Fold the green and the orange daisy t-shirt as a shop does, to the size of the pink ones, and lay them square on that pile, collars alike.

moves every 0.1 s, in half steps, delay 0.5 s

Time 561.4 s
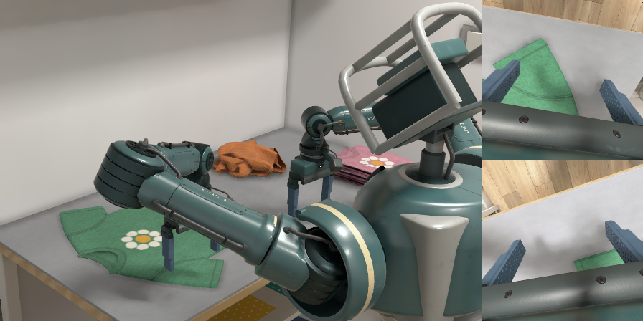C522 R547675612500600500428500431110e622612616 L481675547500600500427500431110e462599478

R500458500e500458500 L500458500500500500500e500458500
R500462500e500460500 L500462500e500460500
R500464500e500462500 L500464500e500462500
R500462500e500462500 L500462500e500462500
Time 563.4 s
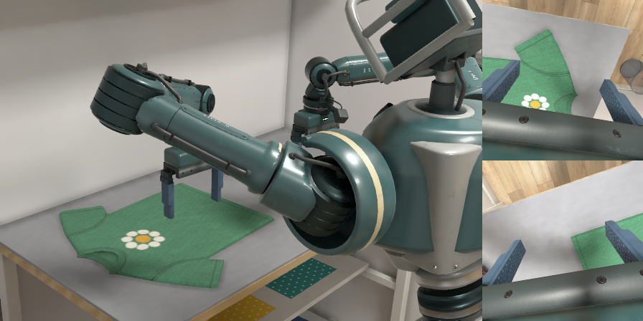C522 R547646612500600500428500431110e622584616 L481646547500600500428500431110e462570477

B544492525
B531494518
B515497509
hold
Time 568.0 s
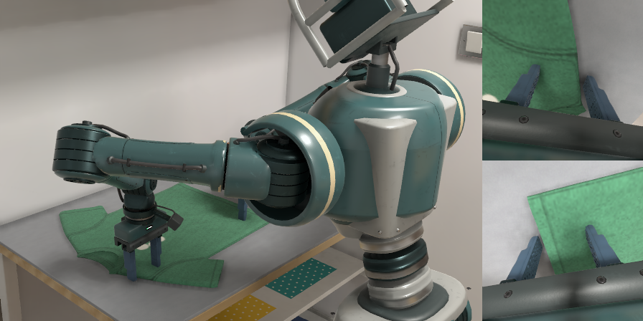C522 R513692635497600496438495422060e581605651 L454692561503600504438505422060e441599496

hold
L500504500
R500506500 L500506500
L500508500
hold
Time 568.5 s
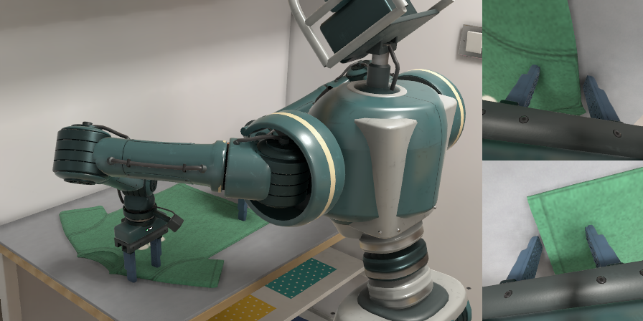C522 R513692635497600496438495422060e581605651 L454693561503600504438505422060e441600496

hold
R497506497499500502493 L503506503501500498492
R496506494499500502485 L504506506501500498485
R493506491497500501500 L507504509
R492504488497500501490 L508504508501500498490
R490504487 L508504508
R492504488497500501490 L506504507501500498493
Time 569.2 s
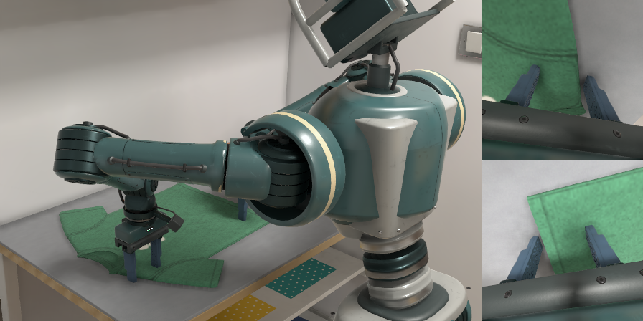C522 R513692635497600497438495422060e581605650 L454693561503600503438504422060e441600497

R491504490 L506504507
R494504493500500500490 L507504505500500500492
R493504491 L508504508
R496504494500500500492 L505504504500500500493
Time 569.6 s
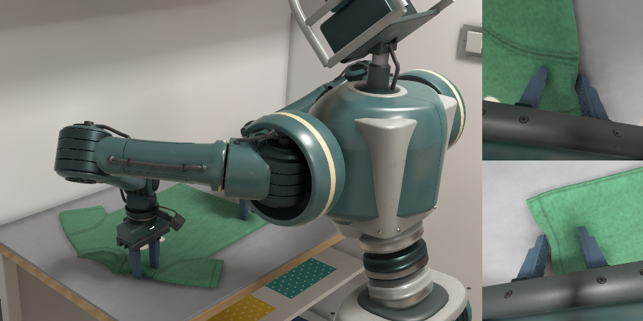C522 R512693634497600497438496422040e580605650 L455693563503600503438505422037e441600498

R494504493 L506504507
R496504494498500499493 L507506505498500499492
R495504491498500499493 L508506508498500499493
R496506494 L506506507
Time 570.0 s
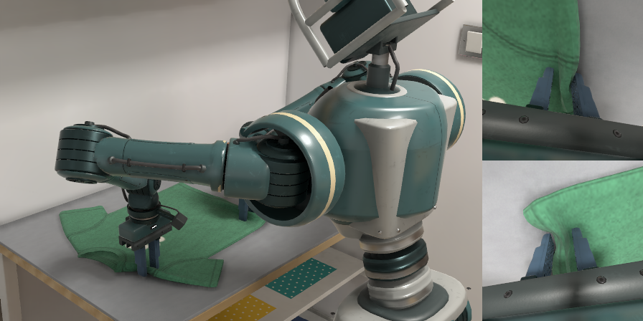C522 R510693632496600496438495422022e578606650 L457693564504600504438506422022e441600499

R496506494 L505506504500500500495
R497504497500500500500
hold
L502506501
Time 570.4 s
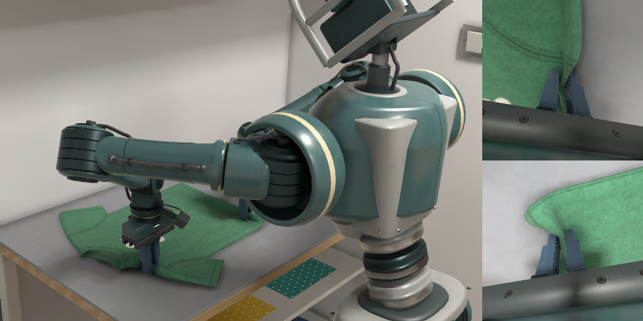C522 R509692630496600496438495422007e577606650 L458693566504600504438506422008e441600500

hold
hold
R502490496 L503490499500500500500
R505472493502502501500 L504472495499502502500
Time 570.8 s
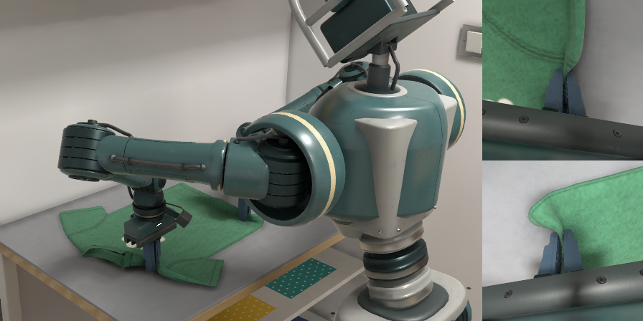C522 R509692630497600496438495422006e576606649 L458693567503600504438505422003e441600502

R507456494 L505456493
R509448493502502501500e513462501 L505448493498502504500e499466487
R512442492504502500500e514462504 L505442493e501460487
R512438492e514464502 L506438492500500504500
R511438494504502500500 L506436492500502504500
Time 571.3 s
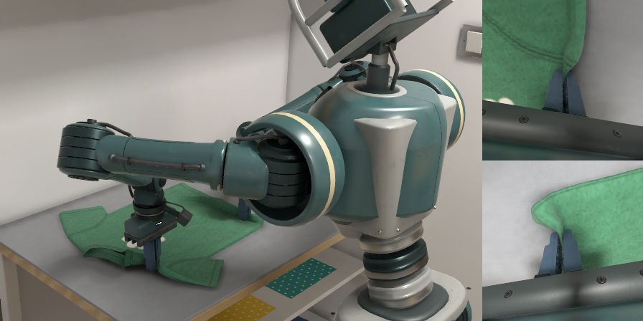C522 R509691629497600496438495422005e577606650 L458691566503600504438505422003e441600501

R511438494 L505438493498502504500
R512442492503502499500 L505440493498502504500
R511446494503502499500 L505444493
R509454495503502499500 L505452493498502504500
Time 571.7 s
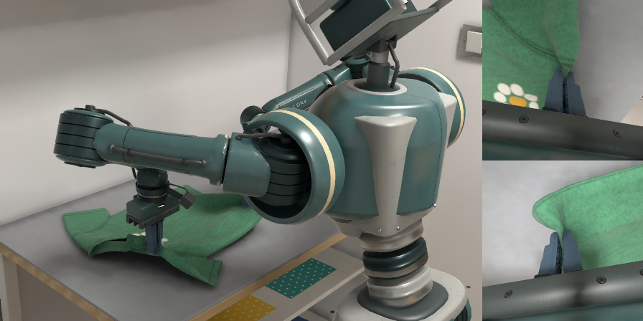C522 R511679628496600499437497423005e579599650 L460680565501600504437503423003e441593498

R506462496 L502462494
R503480497502500501500 L502480496
R501494498 L501494498500500500500
hold
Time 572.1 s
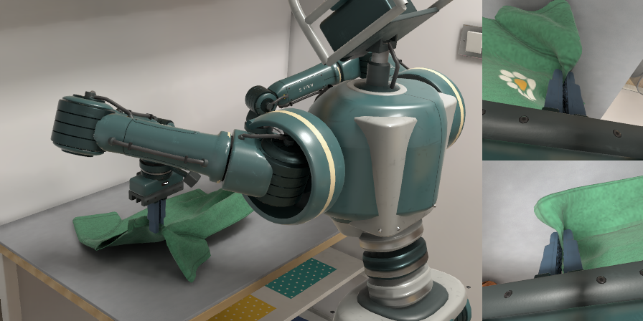C522 R514666626496600502435499424005e583592651 L461666563497600504435501424003e442587494

L499500502
hold
hold
hold
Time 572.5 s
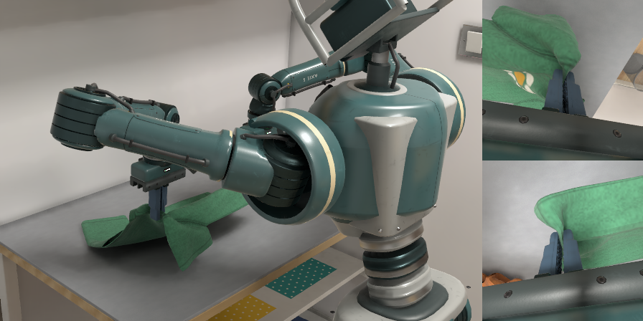C522 R515660625496600503435500424005e585589650 L462660562496600503435500424003e442583492

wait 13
R504488495502500501500 L504488495501500503500e502486494
R510474491 L508474491503500503500
R514464488503500503500 L512466488503500503500
R513462486503502503500 L512462488503502503500
R513458484505502504500 L513458486503502503500
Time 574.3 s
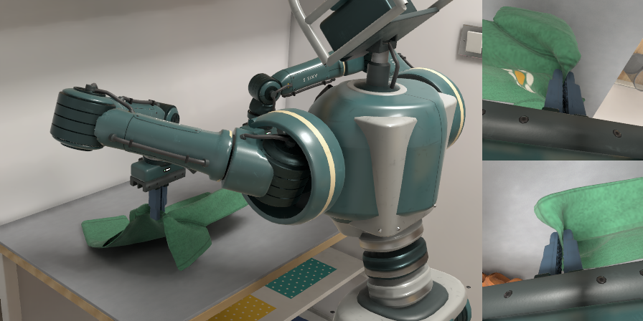C522 R515660625496600503435500424005e585588650 L461660563496600503435500424003e443583492

R516454483505500504500 L513454484502500505500
R519450482504500506500 L516450483504500506500
R519448482504502506500e522474494 L516446483504502506500
R519444482505502504500e519468491 L517446481505502504500e514474473
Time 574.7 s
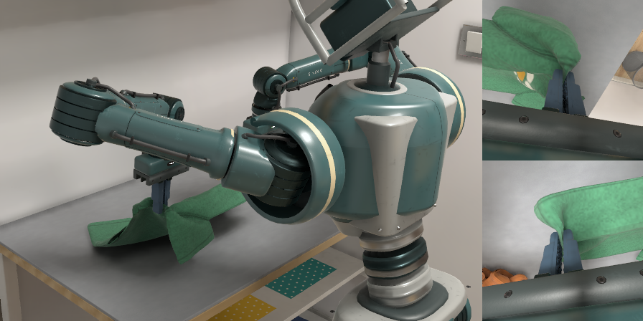C522 R517654623494600505435500424005e587586650 L463654561494600506435500424003e443580490

R520442480505500504500 L517444481505500504500
R520442478505500504500 L520442480504500506500
R520442478504502506500 L520442480504502506500
R520440478506502507500 L518442479504502506500
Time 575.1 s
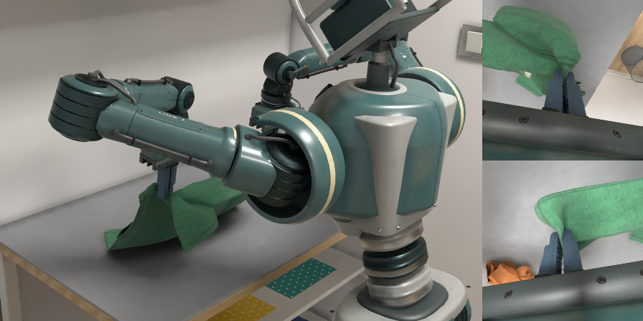C522 R521644620490599509434500425005e591582650 L466644557490599509434500425003e445576485

R522440479507500505500 L517442481504500506500
R520442480505500504500e516468487 L519442482506500507500
R520444480504502506500 L519442482506502507500
R520444480504502506500 L517444481504502506500
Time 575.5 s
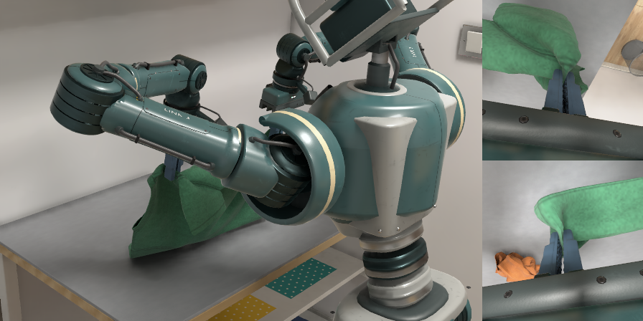C522 R525631615486598512434500425005e596576648 L470631553486598513434500425003e447571479

R520446480505500504500 L517446481502500505500e518478479
R516450483505500504500 L516450483505500504500e519480482
R516452483505500504500 L515452485505502504500e516484483
R515456485505502504500 L513456486503502503500
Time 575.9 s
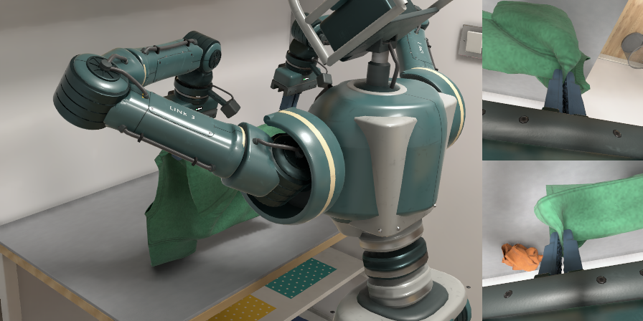C522 R529618611482597516433500425005e600570646 L474619549482597517433500425003e450567474

R514460487503502503500 L512460488503500503500
R512464488503500503500 L511464490503500503500
R509472489 L510470491503500503500
R505484493502500501500 L505484493501500503500
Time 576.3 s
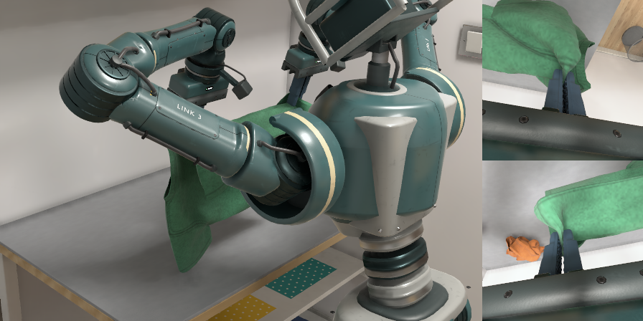C522 R533607606478595520433500426005e603565643 L478607545478595520433500426003e454563469

R501494498
hold
hold
hold
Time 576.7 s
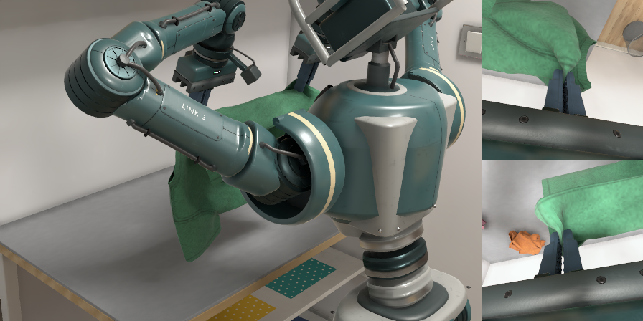C522 R536599603475594523433500426005e605561640 L481599542476594523432500426003e456560467

hold
hold
hold
hold
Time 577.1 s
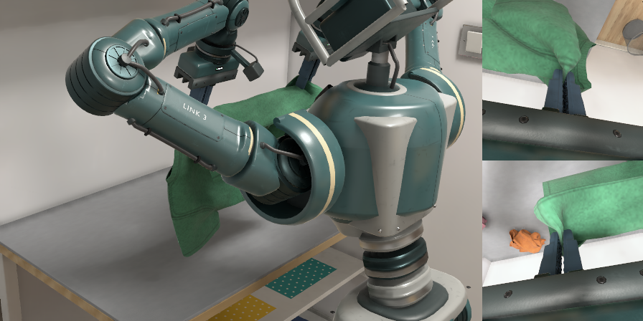C522 R537597603475594523433500426005e605560640 L481597542475594523433500426003e457559466

hold
hold
hold
hold
